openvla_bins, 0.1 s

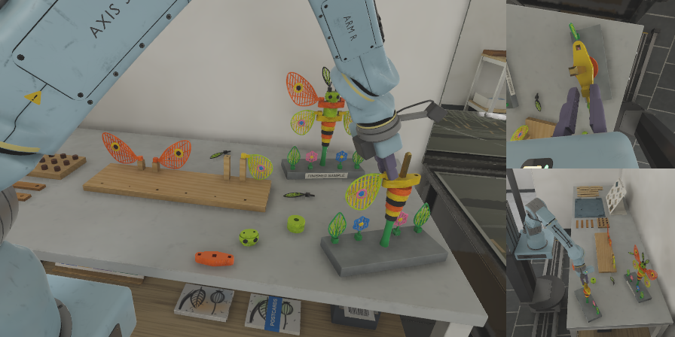R 248 6 593, 41 76 50, 22 45 -87, 17. Base. Camera 464, 4 -89 -45

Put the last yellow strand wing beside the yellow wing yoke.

128 127 126 128 128 127 61 128 128 128
